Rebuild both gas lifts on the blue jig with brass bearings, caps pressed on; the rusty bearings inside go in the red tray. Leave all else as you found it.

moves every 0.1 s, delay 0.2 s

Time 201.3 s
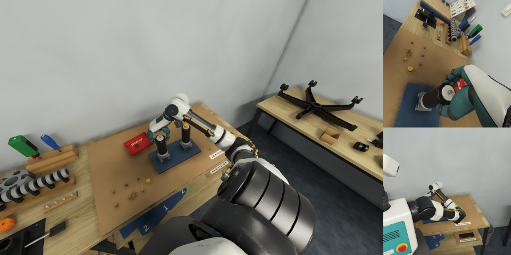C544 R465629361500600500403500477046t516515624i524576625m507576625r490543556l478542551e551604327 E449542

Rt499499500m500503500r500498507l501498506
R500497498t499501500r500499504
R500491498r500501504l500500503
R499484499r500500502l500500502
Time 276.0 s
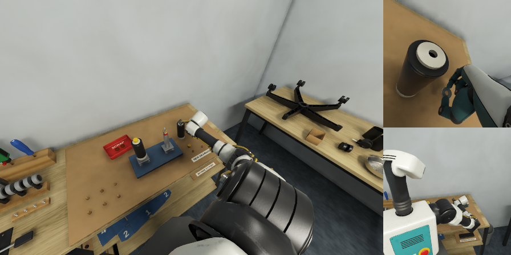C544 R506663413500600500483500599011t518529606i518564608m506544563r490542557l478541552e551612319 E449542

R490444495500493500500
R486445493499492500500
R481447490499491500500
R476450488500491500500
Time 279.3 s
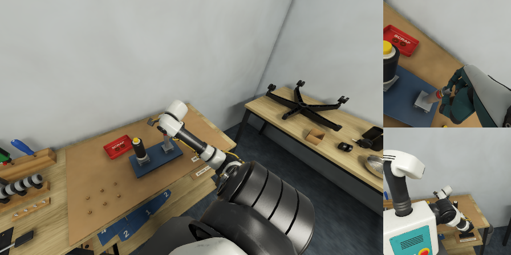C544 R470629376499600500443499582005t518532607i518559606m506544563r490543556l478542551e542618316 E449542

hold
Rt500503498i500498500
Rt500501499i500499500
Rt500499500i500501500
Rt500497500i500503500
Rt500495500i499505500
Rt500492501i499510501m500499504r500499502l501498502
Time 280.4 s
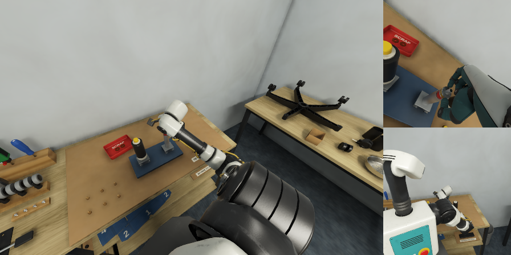C544 R470629376499600500443499582015t518525607i518566606m506544565r490542558l478541552e542618315 E449542

Ri500497500m500500503r500500502l500500502
Rr500499503
Ri500499500r500500502
Rr500500502l500500501
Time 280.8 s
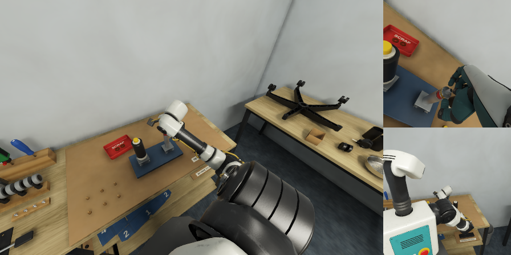C544 R470629376500600500443500582018t517524607i517571608m506543573r490540562l478540557e542618315 E449542

hold
Rt500496500i500504500
Rt499488506i498514509r500500501l501499501
R499498500t498484512i498517513
R499496500t498487512
R500493499
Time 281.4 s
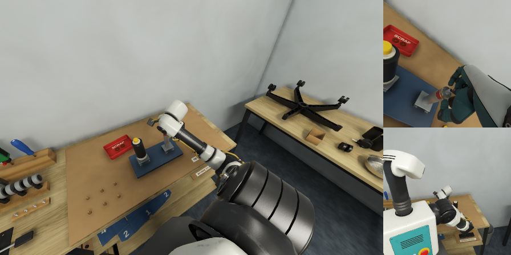C544 R470629376499600500443500582023t516520608i516574610m506543574r490540565l478540559e542618315 E449542

R500486499500500499500t498498503
R500480499t499499501
R502475504t501499500
R507475511
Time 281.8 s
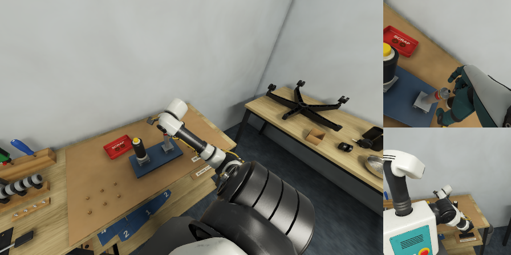C544 R470627376500600500443500582043t514507620i515587621m506543574r490540566l479539559e541617316 E449542

R515486524
R521500535
R525511541
R525516542
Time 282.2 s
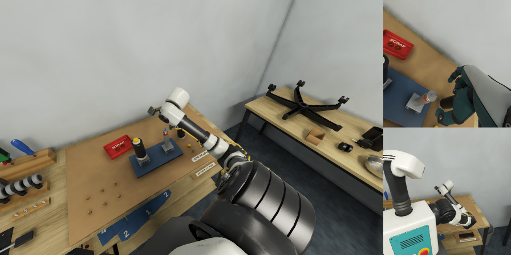C544 R473618382501600500443500582044t515506620i515587621m506543574r490540566l479539559e546609324 E449542

R523521539
R520525534
R514526523
R506522511
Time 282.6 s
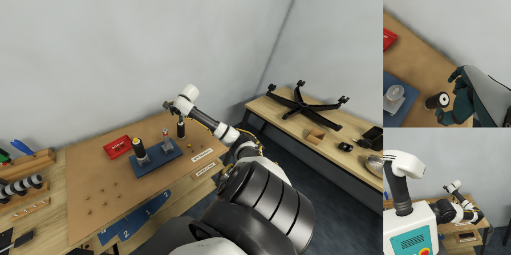C544 R483625399500600499443501582044t515506620i515587621m506543574r490540566l479539559e554600328 E449542

R502514502
hold
hold
hold
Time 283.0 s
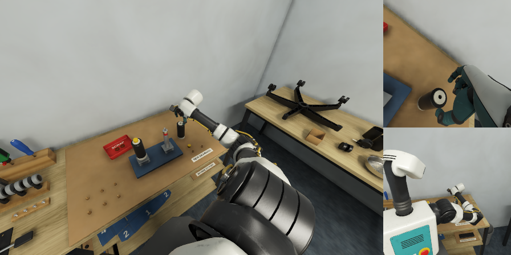C544 R487635406500600500443500582044t515506620i515587621m506543574r490540566l479539559e553602327 E449542

hold
Rt500499501i501502502m500500503
Rt500494503i503507504m499503518
Rt503487504i505510505m498517539
Rt501485503i506514502m499548547
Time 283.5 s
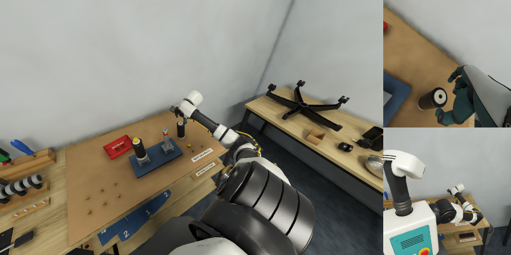C544 R487635406500600500443500582044t515506620i515587621m506543574r490540566l479539559e553602327 E449542

Rt501488500i506508500m501559532
Rt498494499i504506499m502541513
Ri502503499m502523500
hold
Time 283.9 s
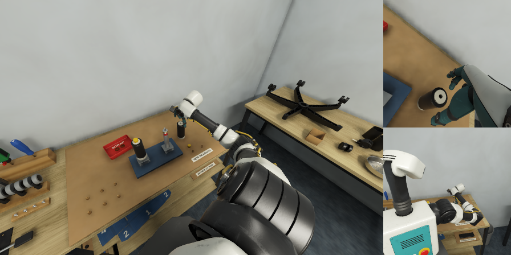C544 R487635406500600500443500582079t517492624i520602625m504571621r490540566l479539559e553602327 E449542

hold
Rm500502500
R500503499t500515501i500486501m500488500
R500514498t500516501i500484501m500487500
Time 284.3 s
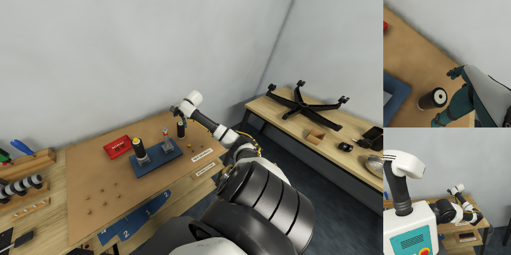C544 R487635406500600500443500582096t515488623i523606624m507605625r490540566l479539559e553602327 E449542

R501521498t500514500i500486500m500488500
R500519498t500501500i501500500m500499500
R500511499t500507500i500497500m500494500r500500499l500500499
Rt500503500r500501500l500500501
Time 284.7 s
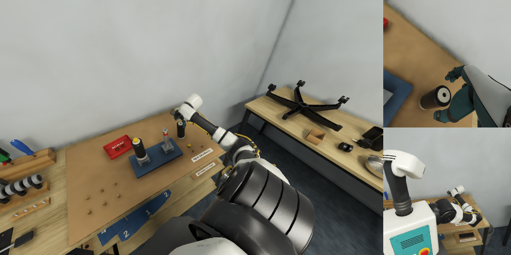C544 R487640406500600500443500582076t515502624i523592625m507595625r490540566l479539559e552605325 E449542

Ri500496500l500500501
R500498499t500503500l500500501
Rt500499500
Rr500499500
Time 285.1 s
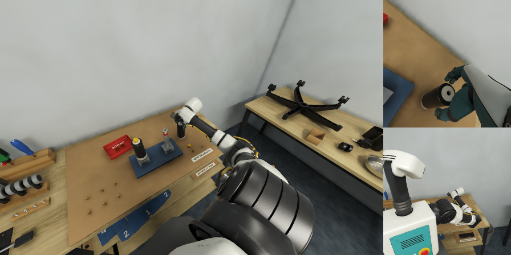C544 R487644406500600500443500582066t515507624i523588625m506589625r490540566l479539560e552606324 E449542

Rt500505500i500495500m500495500
Rt500505500
Rt500505500i500495500m500495500
Rt500504500i500495500m500495500
Rt500504500i500495500m500495500
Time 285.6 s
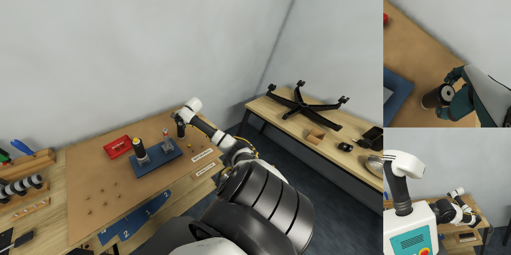C544 R487644406500600500443500582057t515511624i524583625m506584625r490540566l479539560e552606324 E449542

Rt500504500i500495500m500495500
Rt500499500i500495500m500495500
Ri500495500m500495500
Ri500495500m500495500
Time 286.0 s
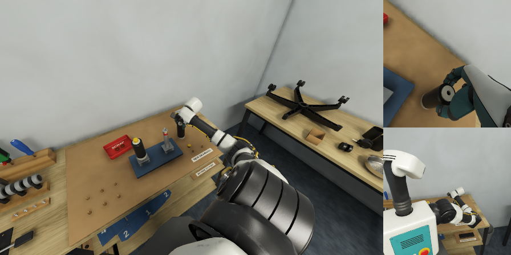C544 R487644406500600500443500582049t515514624i524578625m506578625r490540566l479539560e551606324 E449542

Ri500498500m500495500
Rt500501500m500501500
Rt500510499i500496499m500498499r500500499l500500499
Rt501519498i499492499m500494498r500500497l501500497
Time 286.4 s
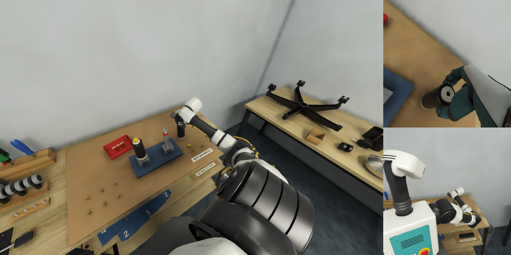C544 R487644406500600500443500582047t515512624i524574626m506573625r490540566l479539560e552606324 E449542

Rt501524496i499488498m499489497
R500498498i498488497r500500497
Rt501524496i498486497m500487497r500500497l501500497
hold
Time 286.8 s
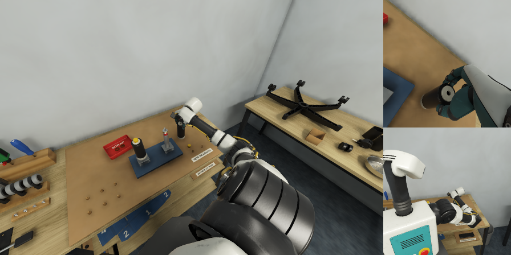C544 R487644406500600500443500582043t515515624i524574626m506574625r490540564l479539558e551606324 E449542

Rt502524495m500488497r500500497
Rr500500497l500500498
R500496499
R500492499r500501497l500500498
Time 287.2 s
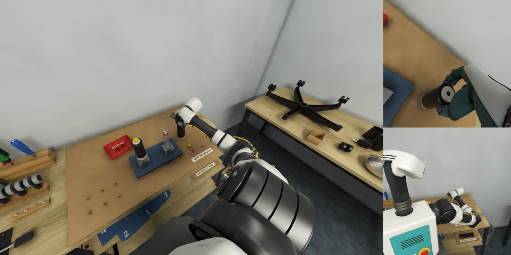C544 R487644406500600500443500582043t515515624i523573625m506573625r490540560l479539555e552606324 E449542

R499486499
R499479498
R497467494500498500500r499501499l500501499
R496456491500496500500
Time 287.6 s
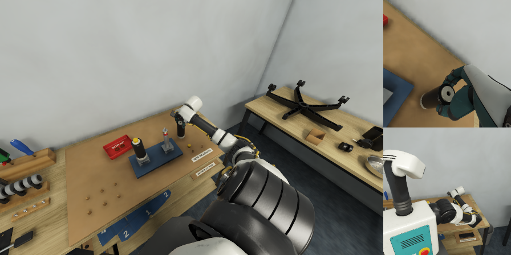C544 R487641406500600500443500582043t515515624i523573625m506573625r491540557l479539553e552605325 E449542

R493449487500495500500
R491447484500494500500r500502499l500501499
R489446482500493500500
R488446481500492500500
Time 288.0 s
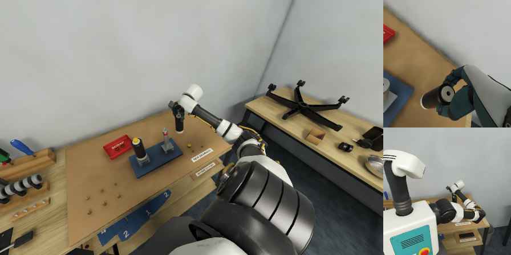C544 R485627403500600500440500580043t515515624i523573625m506573625r490541557l479540552e556597329 E449542

R487448478500492500500
R486449476500492500500
R484452473499493500500
R481457470499493501500
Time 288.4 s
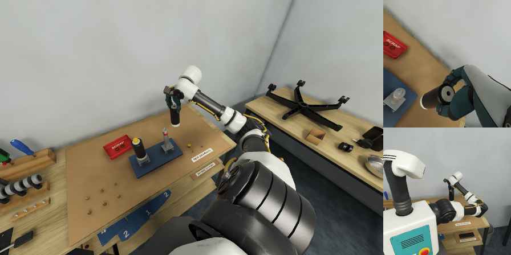C544 R480603394500600501430500572043t515515624i523573625m506573625r490543556l478541551e558588334 E449542

R480469469500494500500
R482481470500495500500
R485498476
R490510483500498500500
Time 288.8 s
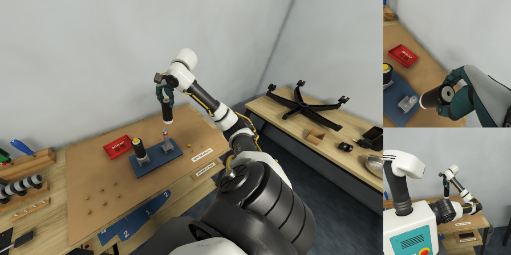C544 R472588382500600500424500565043t515515624i523573625m506573625r490543556l478541551e548589337 E449542

R495518490
R498519496500499500500
R499515498
R499509498
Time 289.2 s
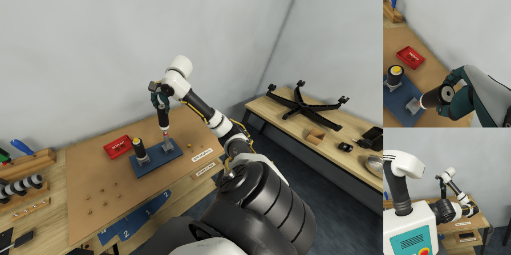C544 R469593376500600500422500563043t515515624i523573625m506573625r490543556l478541551e544595335 E449542

R499503498
hold
hold
R500497499
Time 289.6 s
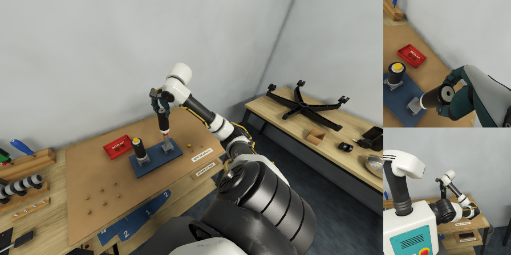C544 R469598376500600500422500562043t515515624i523573625m506573625r490543556l478541551e546597333 E449542

hold
hold
R500498499
hold
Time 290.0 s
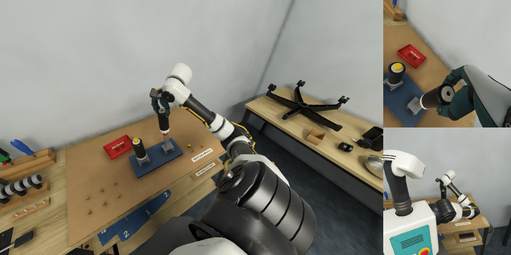C544 R469598376500600500422500562043t515515624i523573625m506573625r490543556l478541551e546597333 E449542

R501499499
R500500498
R500501498
R499502498
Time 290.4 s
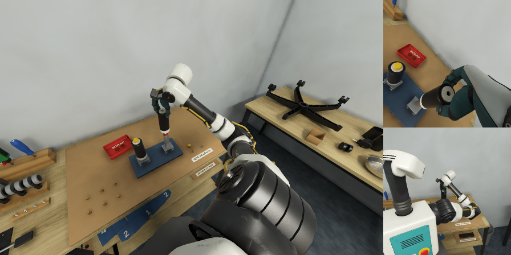C544 R469599376500600500422500562043t515515624i523573625m506573625r490543556l478541551e547597333 E449542

R500503499
hold
R500499499
hold
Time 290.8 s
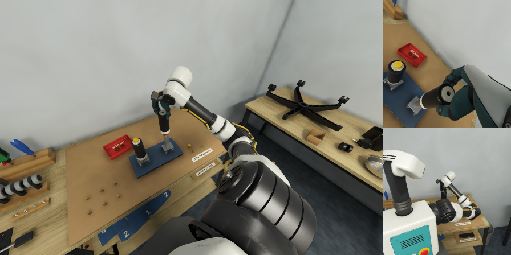C544 R469601376500600500422500562043t515515624i523573625m506573625r490543556l478541551e548597333 E449542

R499497498
hold
hold
R499504498
R499513498
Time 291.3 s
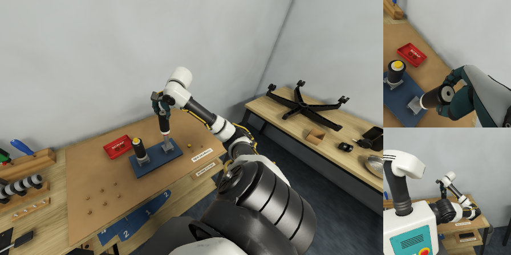C544 R469601376500600500422500562043t515515624i523573625m506573625r490543556l478541551e548598332 E449542

R499522498
R499525498
R499527498
R499526499
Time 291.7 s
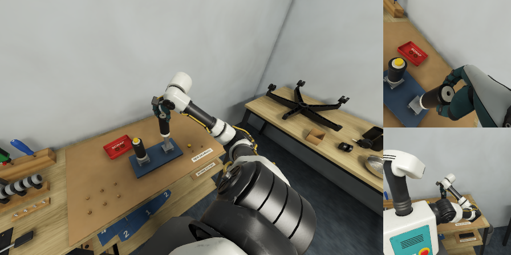C544 R469607376500600500422500562043t515515624i523573625m506573625r490543556l478541551e549600330 E449542

R500522499
R500518498
R499512498
R499508499
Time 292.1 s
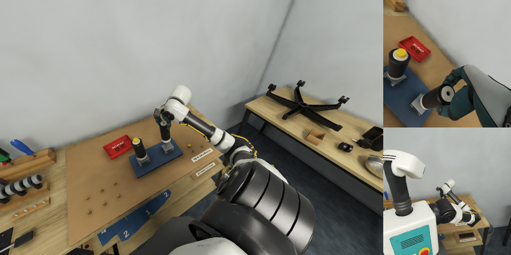C544 R469619376500600500422500562043t515515624i523573625m506573625r490543556l478541551e550606325 E449542

R500507499
R500507498
R500508498
R500510499
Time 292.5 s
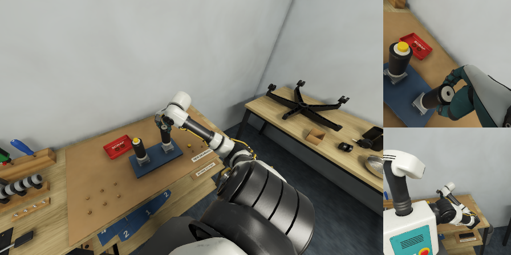C544 R469624376500600500422500562043t515515624i523573625m506573625r490543556l478541551e550609323 E449542

R499506499
hold
R500499499
R500499499
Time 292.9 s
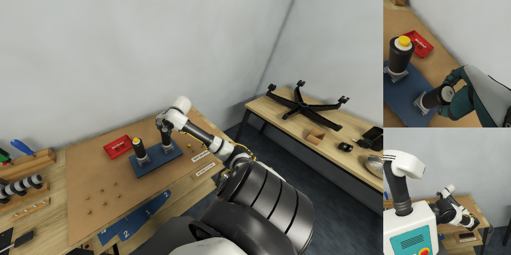C544 R468628376500600500422500562043t515515624i523573625m506573625r490543556l478541551e550611321 E449542

hold
R500500499t501518497i499490498m500491497l500501500
Rt500506499i500497499m500497499
Rt500499500i500501500m500501500l500499500
R500499499t500497500i500503500m500503500l500499500
Rt500495500i500505500m500505500
Rt500494500i500509500m500509500r500500503l501499503
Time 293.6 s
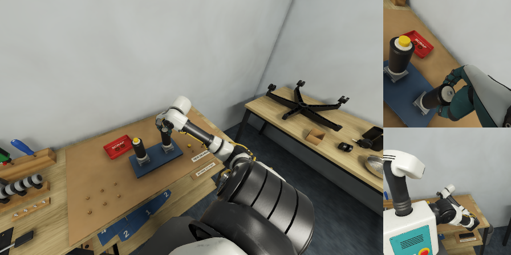C544 R469628376500600500422500562046t515513624i524574625m506574625r490543556l478541551e550611321 E449542

Rt500498500i500507500m500507500r500499504
Rt500501500i500504500m500504500r500498507l501499506
R499497498r500499504
R499492498t500502500r500501504
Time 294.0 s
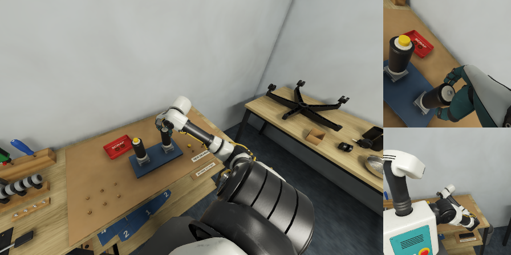C544 R469629376500600500422500562059t515509624i524583625m506582625r490542559l478540554e550611321 E449542

R499484499r500500502l500500502
R500474499r500500502l500500502
R500469499
R499478499r500499501
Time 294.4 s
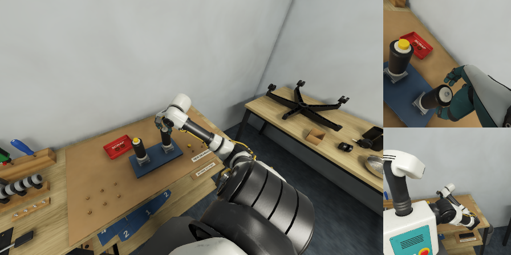C544 R469626376500600500422500562057t515511624i524583625m506582625r490542564l479539558e550610322 E449542

R499491499r500499501
hold
Rr500500501
hold
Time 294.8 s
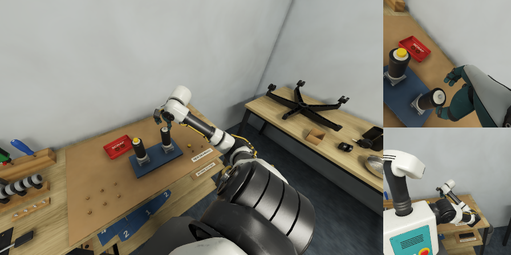C544 R469618376500600500422500562057t515511624i524583625m506582625r490540566l478539559e550606326 E449542

Rt500498501i499503501m500495498
Rt500491501i497511501m499482489
Rt500483500i494518500m499468472
Rt500480498i493518497m500467460
Ri494512497m501480462
hold
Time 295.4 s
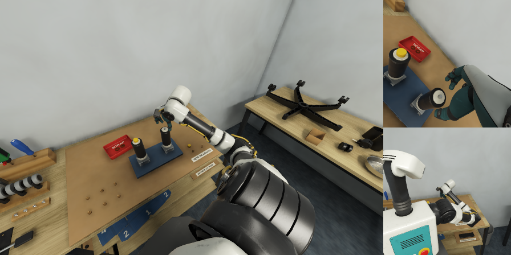C544 R468618376500600500422500562059t515506625i522590627m505570619r490541566l478539559e550606326 E449542

hold
Rt500499500m500500497
R500498501500499500500t500509501i500494501
R505498513500495500500t500511502i500489502
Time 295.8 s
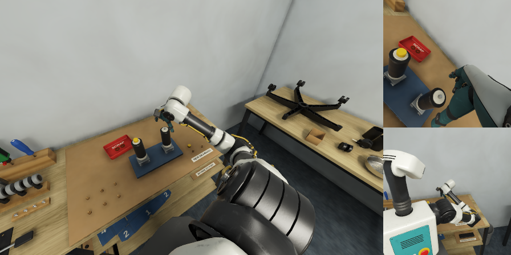C544 R469618376500600500422500562071t515488623i515605624m506544576r490541566l478539559e550606326 E449542

R510498526500490500500t500514501i500487501
R516502532500486500500i500487494
R519507532500483500500t500505499i500488490
R521513525500482500500t500502497i501487483
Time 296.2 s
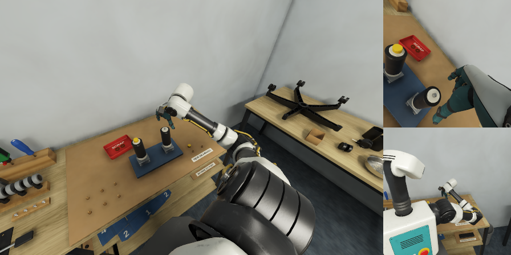C544 R470618380500600500419500558060t515496624i515597625m506544575r490541566l478539559e553600329 E449542

R520517517501482500500t500506493i501489487
R520520508501483500500t501511485i502490493
R519522503500482500500t501510484i501491498
R518523499500482500500t501510488i501495500
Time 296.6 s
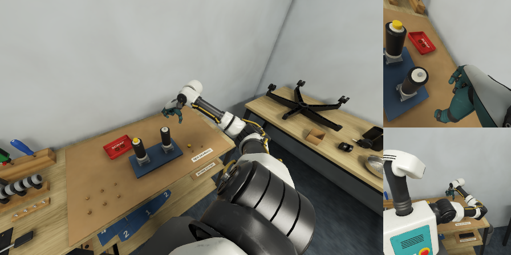C544 R479624393500600500406500533040t515506623i516577609m506544575r490541566l478539559e558591332 E449542

R516523496500482500500t501509495i501496500
R515523494500482500500t501510498i500498500
R515524493500482500500t500501499i501495499m500500499r500500499
R515525492501481500500t500499500i500499500r500499500
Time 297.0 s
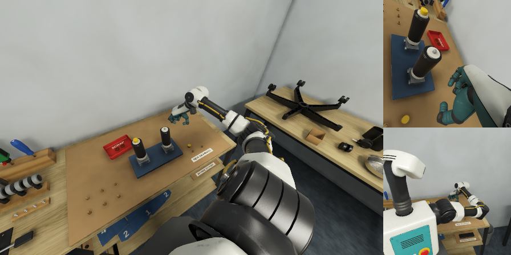C544 R486634394500600500400500508022t517519607i517570608m506544575r490541566l478539559e560590332 E449542

R514525491500481500500t500502500
R514527490500482500500r500500501
R514529489500482500500t500501499i500499499
R515532488500482499500t500504498i500494498m500500498r500501498l501500499
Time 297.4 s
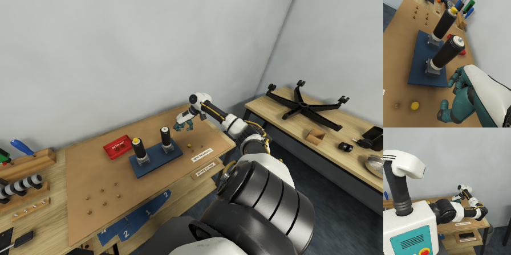C544 R492644392500600500401500484018t517522607i518567608m506544574r490540566l478539559e558593331 E449542

R513533489500483499500t500501500i499500500m500500501r499500500l501500500
R509529491501487500500m500500501
R505522494501492500500r500500501l500500501
R503511496500496499500i500501500
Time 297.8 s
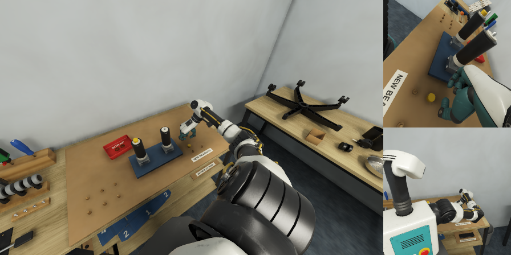C544 R498657387500600499409500459013t517526606i518565607m506544573r490540565l479539559e553599330 E449542

R501502498
hold
hold
hold
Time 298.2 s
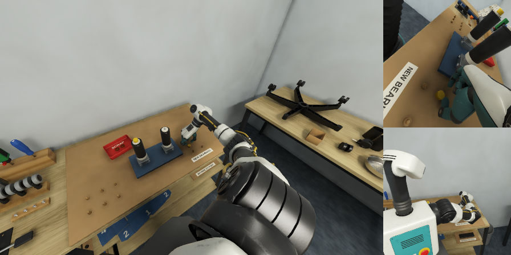C544 R500666386500600500414500449014t517526606i517567608m506544574r490540566l479539560e549602329 E449542

hold
R501498499
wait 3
R501508498
R501516498
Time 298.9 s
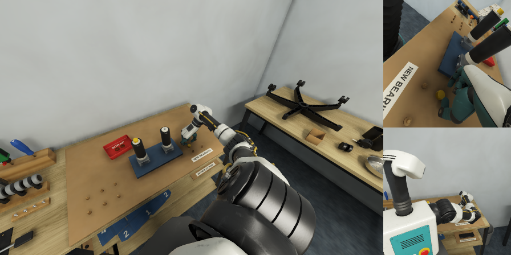C544 R501666386500600500414500449014t517526606i517567608m506544574r490540566l479539560e549602329 E449542

R500517498
R500511498
R500505499
hold
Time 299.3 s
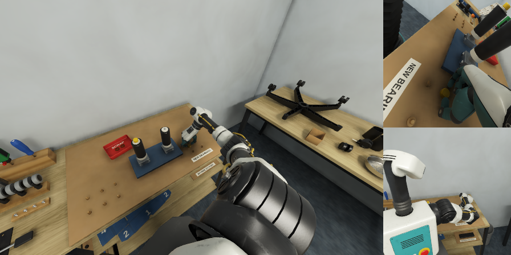C544 R501671385500600499414500449014t517526606i517567608m506544574r490540566l479539560e546604328 E449542

R500498498
hold
hold
Rt501505500i501495500
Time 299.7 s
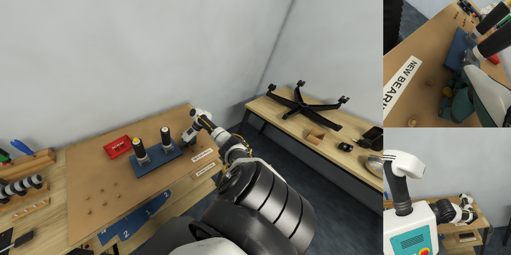C544 R501673385500600500414500449014t517526606i517567608m506544574r490540566l479539560e545605328 E449542

hold
Ri500495500
Rt500499500i499500500
Rt500500499i500498499m500500499r500500499l500500499
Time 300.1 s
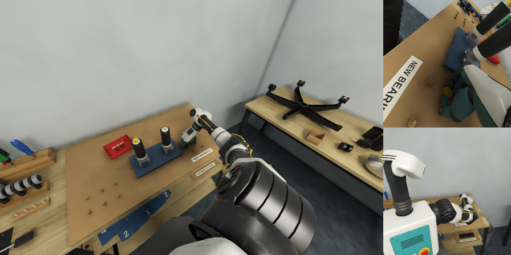C544 R501673385500600500414500449009t517529607i518564608m506544574r490540566l479539560e545605328 E449542

Rt500503498i501496498m500500497r500500497l500500497
Rt500505497i501494497l501500497
Rm500500497r500500497
Rt501506498i501494498m500500497r500500497l501501498
